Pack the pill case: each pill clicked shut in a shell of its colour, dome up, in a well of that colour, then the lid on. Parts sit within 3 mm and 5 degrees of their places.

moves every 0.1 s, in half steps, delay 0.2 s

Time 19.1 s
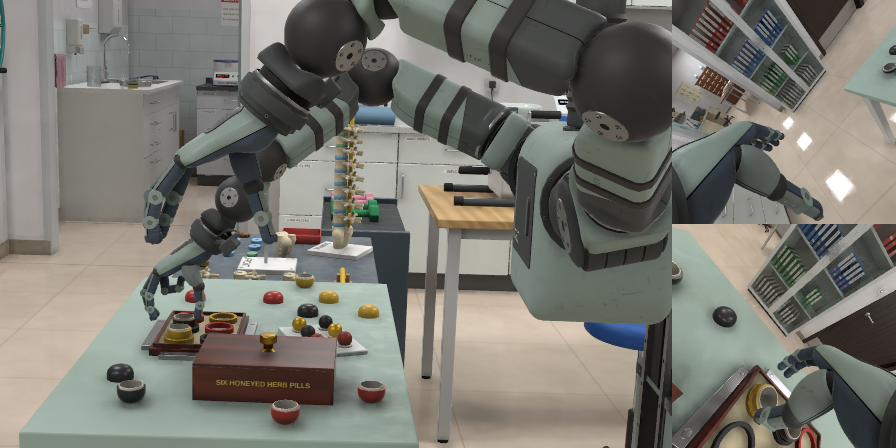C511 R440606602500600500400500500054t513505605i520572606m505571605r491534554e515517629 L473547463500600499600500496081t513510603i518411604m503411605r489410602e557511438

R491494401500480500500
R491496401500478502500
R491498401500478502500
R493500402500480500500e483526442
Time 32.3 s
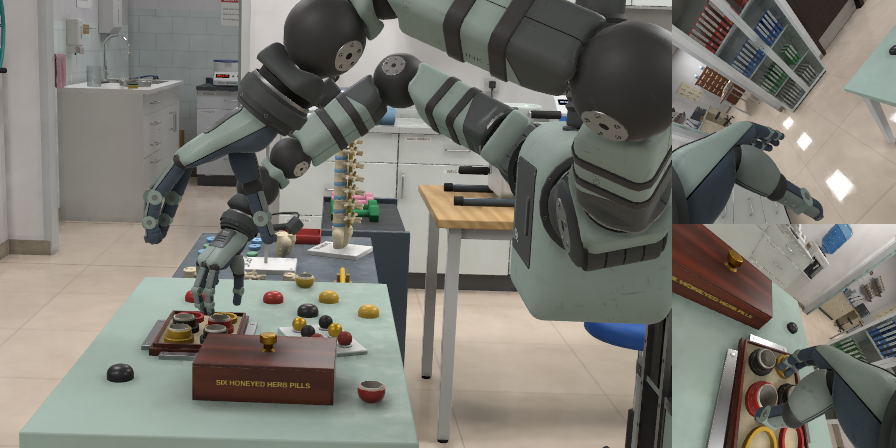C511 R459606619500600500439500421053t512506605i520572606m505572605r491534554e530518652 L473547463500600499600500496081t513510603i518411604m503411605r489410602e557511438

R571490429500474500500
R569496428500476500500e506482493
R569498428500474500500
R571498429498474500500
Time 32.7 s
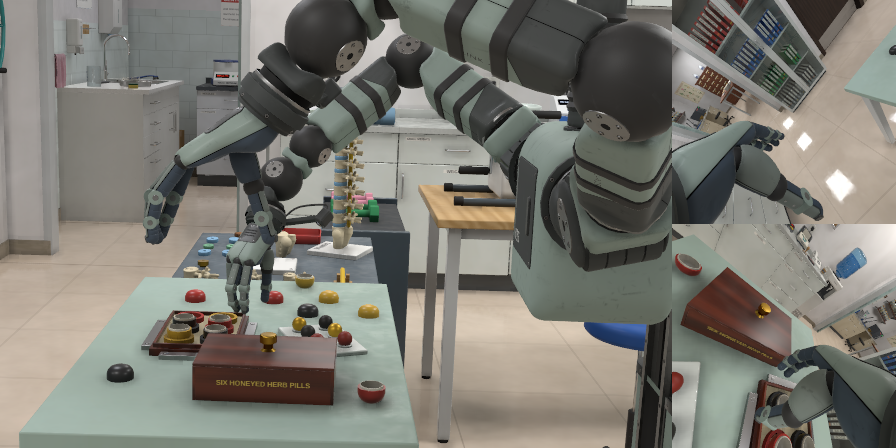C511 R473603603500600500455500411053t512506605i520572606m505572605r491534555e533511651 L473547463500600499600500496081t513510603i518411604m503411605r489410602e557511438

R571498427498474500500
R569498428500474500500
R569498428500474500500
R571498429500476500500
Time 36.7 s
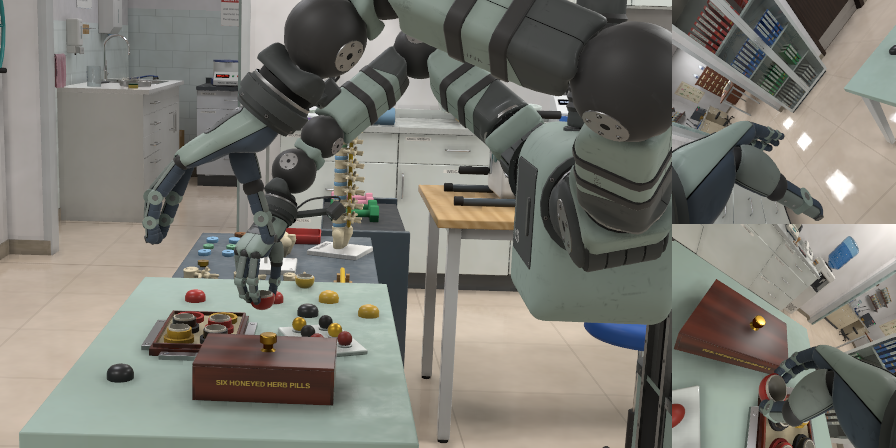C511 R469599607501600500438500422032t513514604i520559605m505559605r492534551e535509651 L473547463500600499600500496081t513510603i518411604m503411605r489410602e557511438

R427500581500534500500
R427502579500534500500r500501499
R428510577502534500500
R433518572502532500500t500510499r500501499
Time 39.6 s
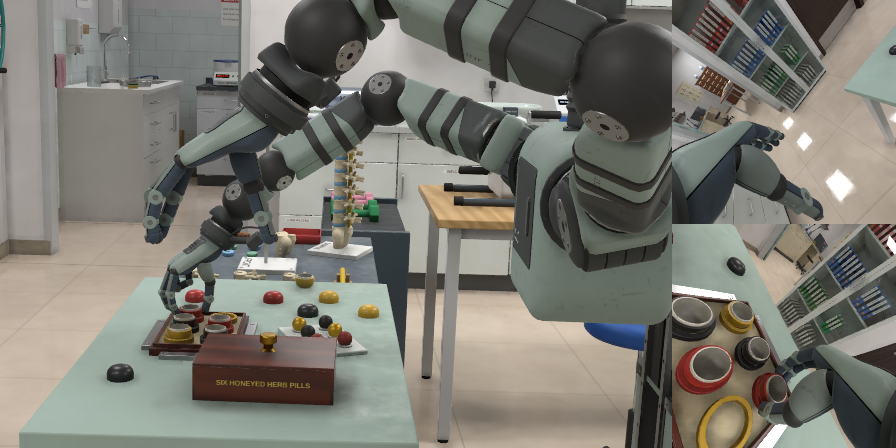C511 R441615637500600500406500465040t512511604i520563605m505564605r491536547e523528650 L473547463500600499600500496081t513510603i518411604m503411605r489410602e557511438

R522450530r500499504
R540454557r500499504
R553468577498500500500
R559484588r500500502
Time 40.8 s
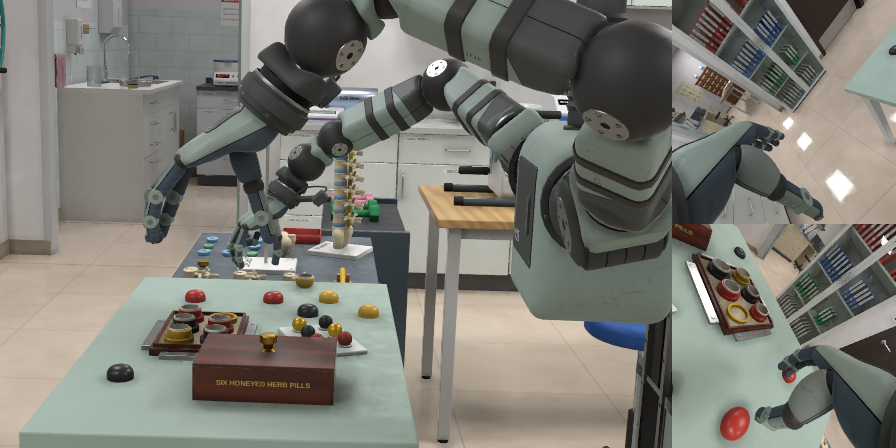C511 R469604681500600500406500466053t512506604i520572605m505572605r492534555e553523671 L473547463500600499600500496081t513510603i518411604m503411605r489410602e557511438

R559502588
R558506584
R543516562
R528524538
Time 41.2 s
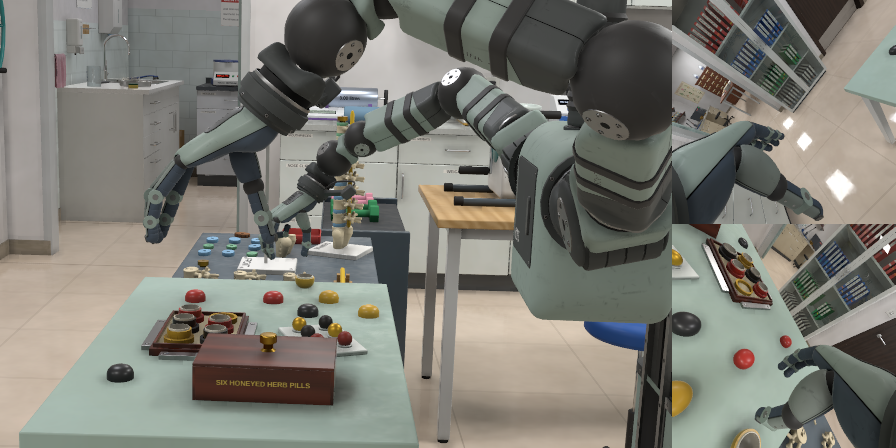C511 R482604701500600500406500466053t512506604i520572605m505572605r492534555e559528674 L473547463500600499600500496081t513510603i518411604m503411605r489410602e557511438

R513516515
R505504503
R502500499
hold
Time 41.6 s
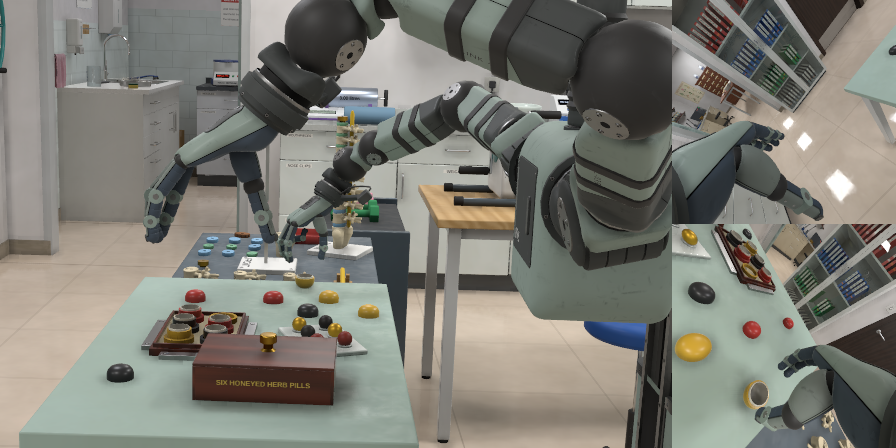C511 R487608709500600500406500466053t512506604i520572605m505572605r492534555e559532675 L473547464500600499600500496081t513510603i518411604m503411605r489410602e557511438

hold
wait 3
R501496496
hold
hold
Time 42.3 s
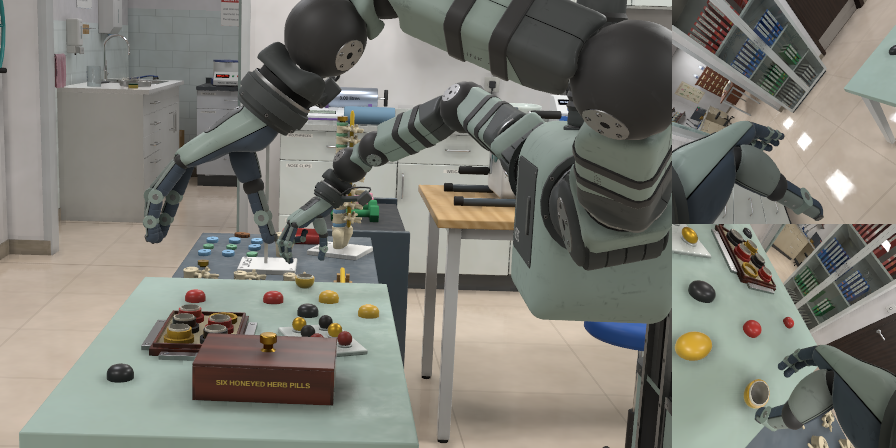C511 R487608709500600500406500466053t512506604i520572605m505572605r492534555e558532675 L473547464500600499600500496081t513510603i518411604m503411605r489410602e557511438

hold
R500520498t500504500i500496500m500496500
R500540500t500506500i500495500m500495500
R500542500i500495500m500495500
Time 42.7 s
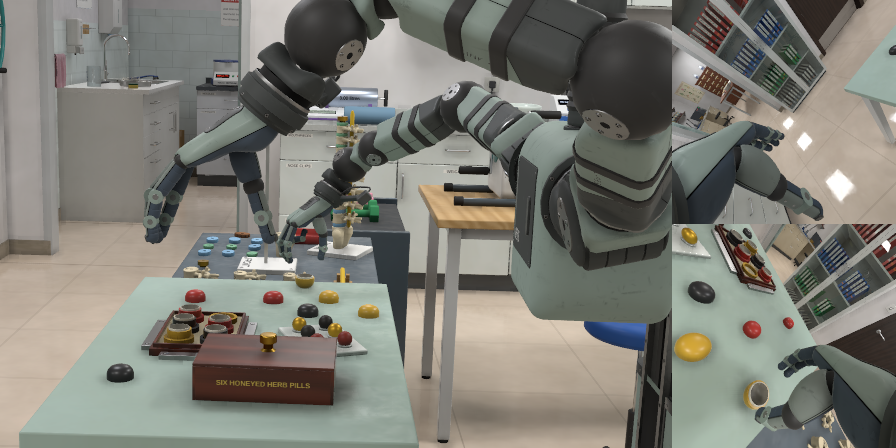C511 R486610709500600500406500465052t512507604i520571605m505571605r492534555e558533676 L473547463500600499600500496081t513510603i518411604m503411605r489410602e557511438

R500530498t500505500i500495500m500495500
R502518499t500504500i500495500m500495500
R502508499t500504500i500495500m500495500
Rt500504500i500495500m500495500
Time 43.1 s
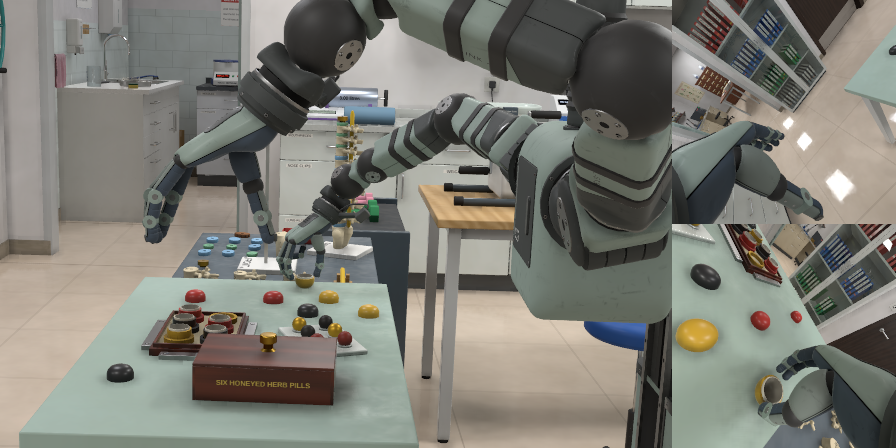C511 R486617709500600500406500466039t512513604i520565605m505565605r492534555e556538676 L473547464500600499600500496081t513510603i518411604m503411605r489410602e557511438

R502496499t500504500i500495500m500495500
R503478497t500499500i500498500m500494500
R500460492t500502500m500499500
R491442471500496500500t501507499i499498500m500498499r500500499
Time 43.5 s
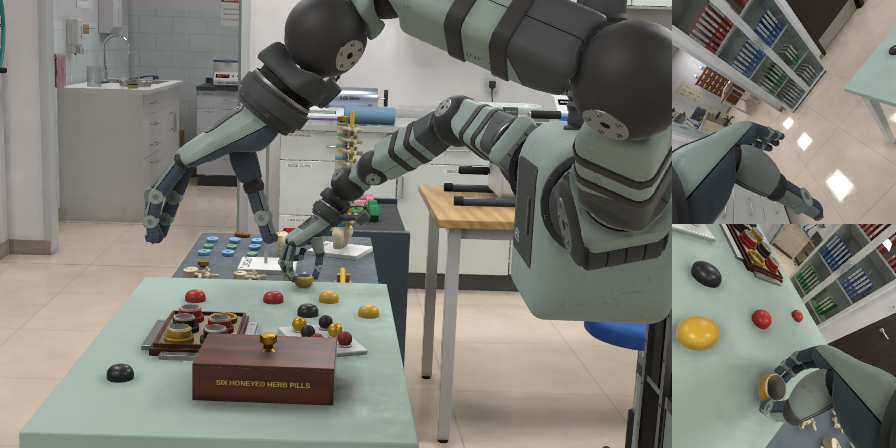C511 R486616709500600500406500466033t512514605i520561605m505560606r492534555e556537676 L473547464500600499600500496081t513510603i518411604m503411605r489410602e557511438

R480434446500490500500t501513498i499496499m500497498r500500497
R471444425500486500500t501513498i499495499m500495498
R464462413500482500500t501512498i499493499m500494498e489464485
R463478409500480500500r500500498
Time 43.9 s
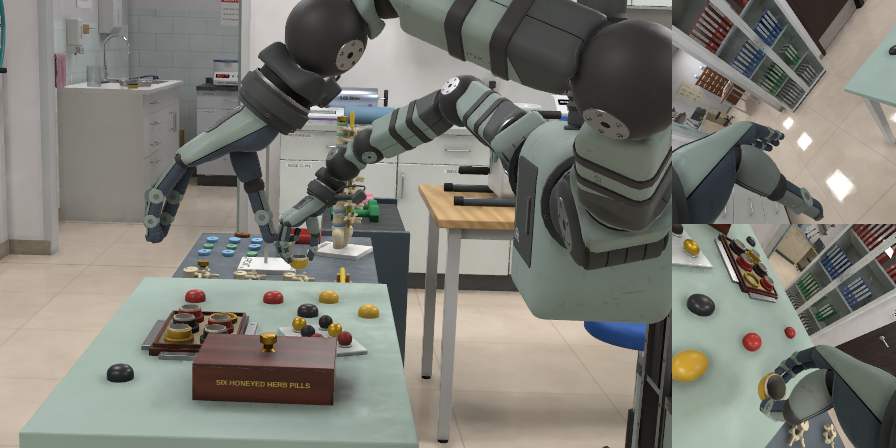C511 R482604698500600500408500460031t513516604i520561605m505560605r492534553e557526674 L473547463500600499600500496081t513510603i518411604m503411605r489410602e557511438

R461486408500480500500r500500498
R462492404498480500500r500500498
R462494404498482500500
R461496406500482500500r500500498
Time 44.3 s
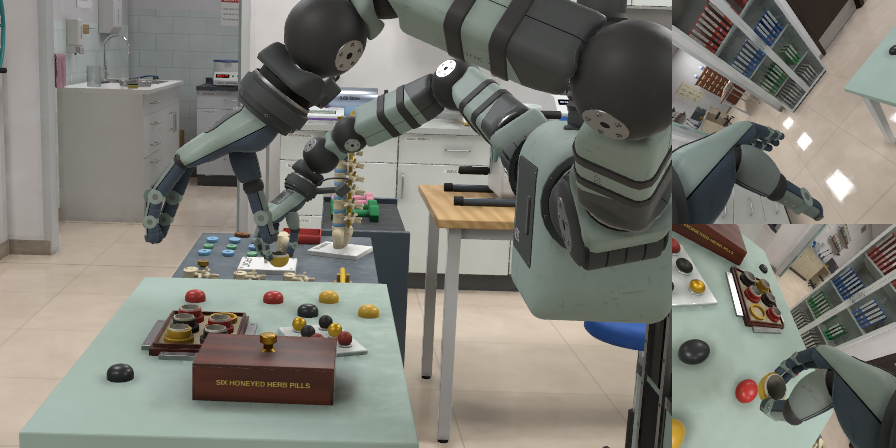C511 R473601678500600500416500446031t513516604i520560606m505560605r492534551e552521670 L473547464500600499600500496081t513510603i518411604m503411605r489410602e557511438

R461498406500480502500
R460498404500480502500
R461500406500482500500t500512498r500501498
R463504409500482500500
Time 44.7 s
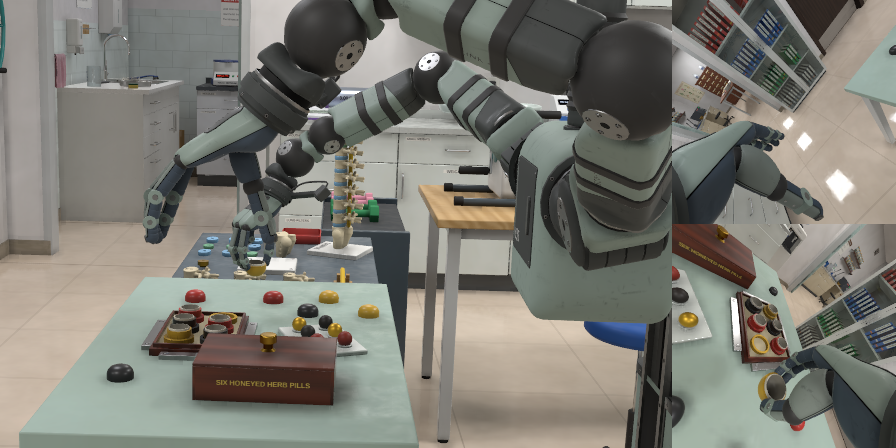C511 R463601657500600500425500434031t513516604i520560606m505560605r492534549e543519664 L473547463500600499600500496081t513510603i518411604m503411605r489410602e557511438

R463512415500480500500
R474522438500484502500
R486526464500490502500r500501499
R496518485
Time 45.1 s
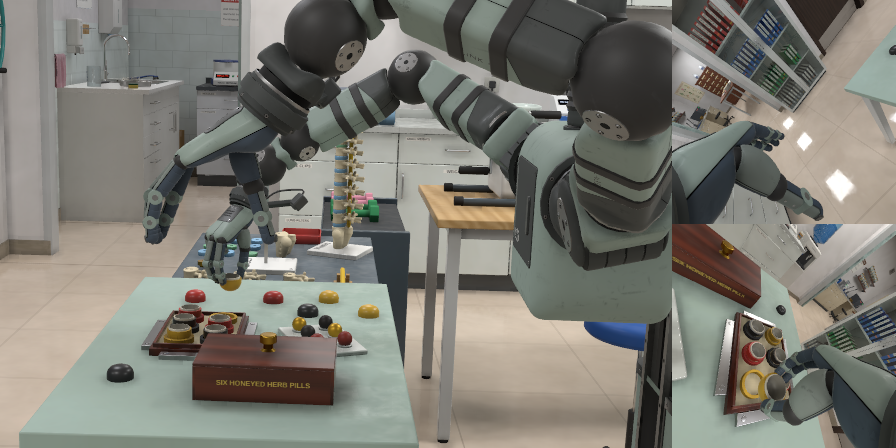C511 R455604639500600500434501425031t512516604i520560606m505560605r492535547e532520656 L473547463500600499600500496081t513510603i518411604m503411605r489410602e557511438

R500506498500498500500
hold
hold
hold
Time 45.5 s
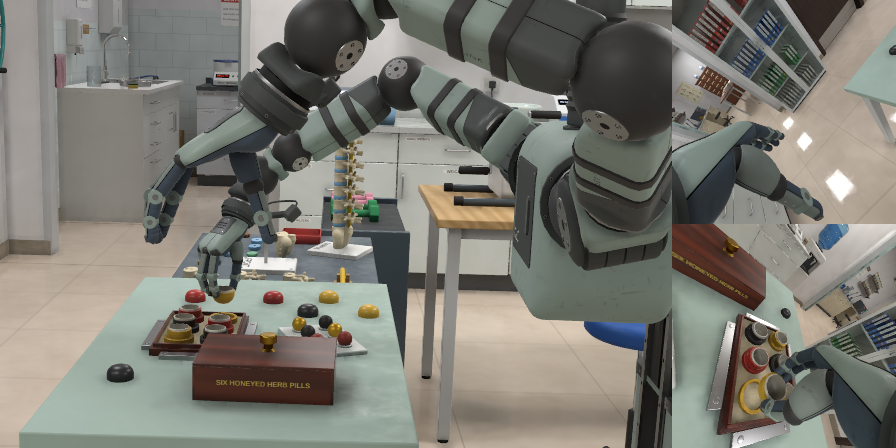C511 R455606637500600500436500423031t512516604i520560606m505560605r492536546e530522655 L473547463500600499600500496081t513510603i518411604m503411605r489410602e557511438

hold
hold
R503500503
hold
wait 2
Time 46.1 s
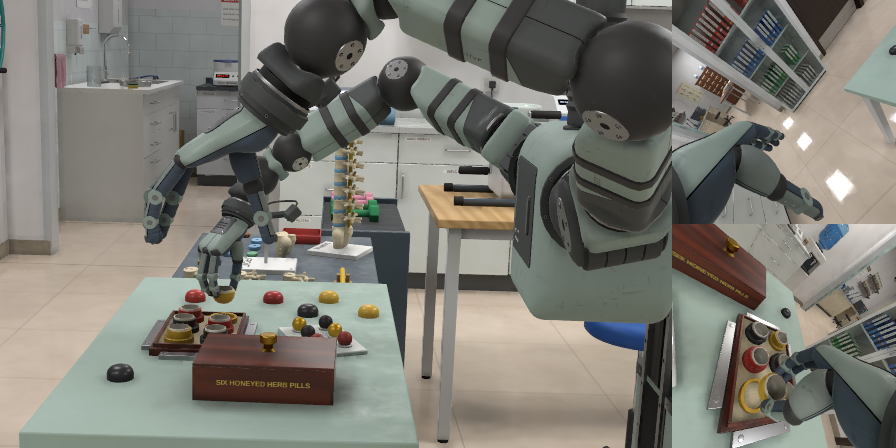C511 R455607637500600500436500423031t512516604i520560606m505560605r492536546e530522655 L473547463500600499600500496081t513510603i518411604m503411605r489410602e557511438

R501522502497500497500t501506499i500497499m500497499
R501542504493500494500t500499500i500499500m500499500
R501538504i500501500m500501500
R501524502
R502512499500500500500t500500499i500502500m500502500
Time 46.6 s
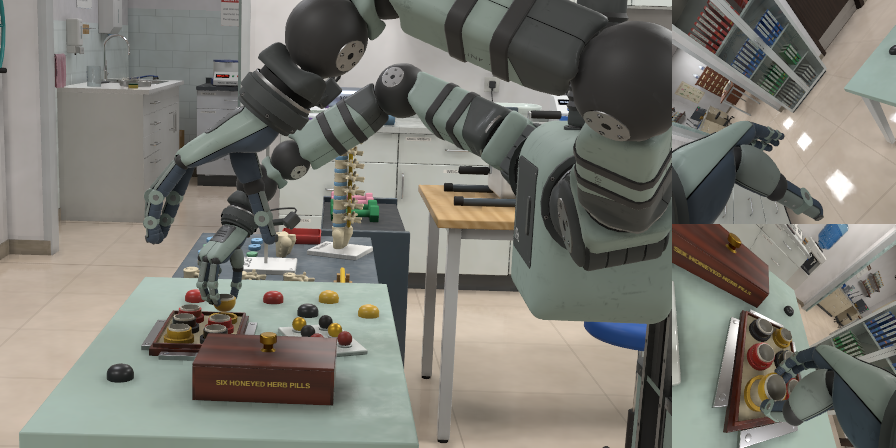C511 R455612638503600497436500423033t512514604i520561606m505560605r492536546e528527656 L473547463500600499600500496081t513510603i518411604m503411605r489410602e557511438

R502504499t500499500
Rt500495500i500505500m500505500
R502496500t500496501m500505500r500499504
R504482501503500503500t501499500r500498506
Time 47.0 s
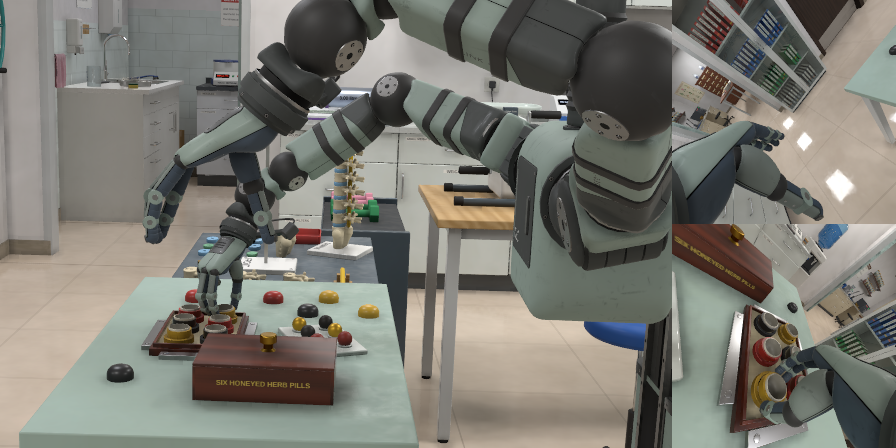C511 R455615638503600497436500423036t512514604i520563606m505562605r492536546e527528655 L473547463500600499600500496081t513510603i518411604m503411605r489410602e557511438

R509464498506500508500r500498507e519472507
R531454491
R559456488r500500503
R580470483r500500502
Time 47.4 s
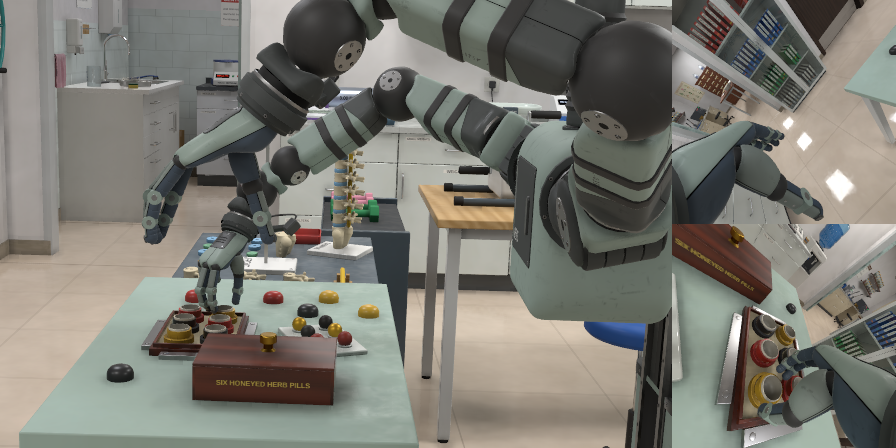C511 R456610637500600500436500423042t512512604i520567606m506567606r492534553e532522657 L473547463500600499600500496081t513510603i518411604m503411605r489410602e557511438

R594484480
R595494480
R592500479
R572508485
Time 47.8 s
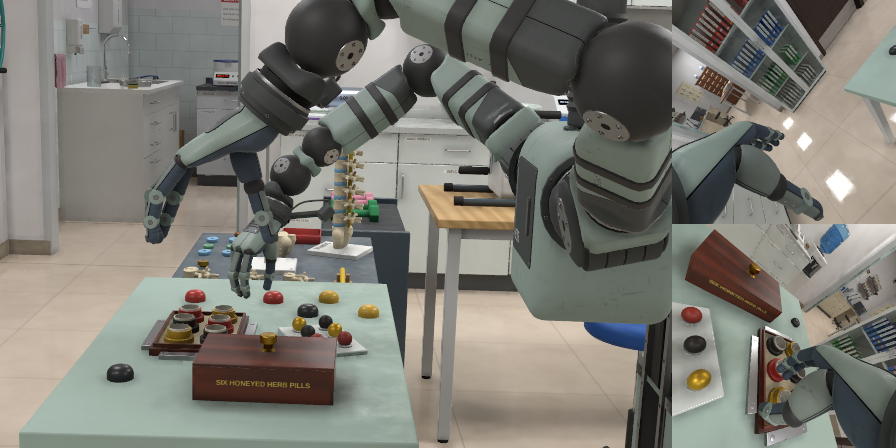C511 R473605634499600500436500423042t513512604i520567606m506567606r492534555e546514663 L473547463500600499600500496081t513510603i518411604m503411605r489410602e557511438

R546514491e525506516
R522512495
R509504498
hold
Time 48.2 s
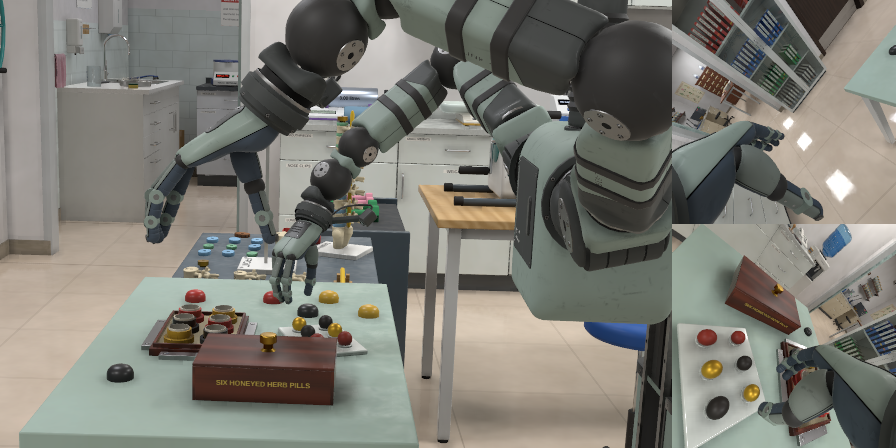C511 R487607631500600500436500423042t513512604i520567606m506567606r492534555e553513666 L473547463500600499600500496081t513510603i518411604m503411605r489410602e557511438

hold
hold
R500522500t500503500i500496500m500496500
R498546500t500505500i500495500m500495500
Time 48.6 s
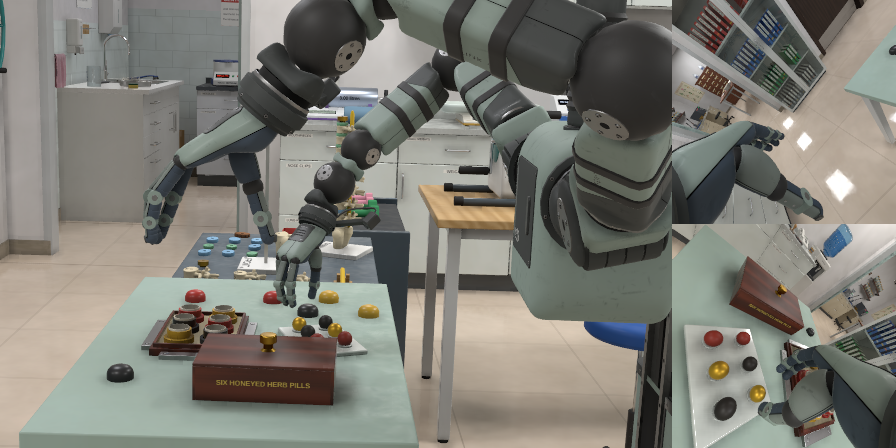C511 R487607631500600500436500423042t513512604i520567606m506567606r492534555e553513666 L473547463500600499600500496081t513510603i518411604m503411605r489410602e557511438

R498548500i500494500m500494500
R500534500t500504500i500494500m500494500
R502520499t500504500i500493500m500494500
R504510499i500493500m500494500
